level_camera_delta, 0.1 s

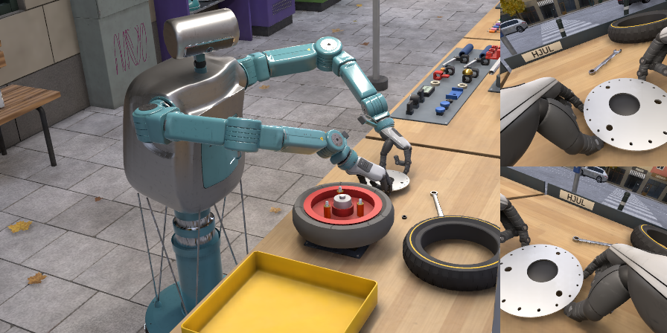R 301 1000 1828, 22 92 34, 85 -2 -52, 32, tips 15 14 124, 15 79 126, 6 44 74. L 373 1003 1946, -21 90 -38, -85 1 52, 32, tips 16 -14 124, 15 -79 125, 7 -44 75. Base. Camera 1020, -3 44 90, 100 8 0

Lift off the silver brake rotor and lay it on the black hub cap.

R500503501500500500498t503501500i501499500m500500500 L498504498499500500498t501499500i501501500m500500500 B500500500
